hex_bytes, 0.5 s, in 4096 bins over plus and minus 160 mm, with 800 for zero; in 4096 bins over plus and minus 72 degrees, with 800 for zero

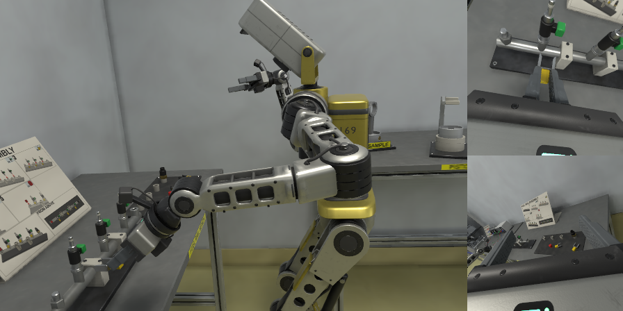R 1 124 1506, -91 7 -42, -37 34 86, 110. L -261 380 653, -76 64 11, 14 0 99, 15. Base. Camera 472, -2 27 96, 100 7 0

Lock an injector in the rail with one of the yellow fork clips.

8008008008008008000008AC78D8F881E80C7E5FFF800800800
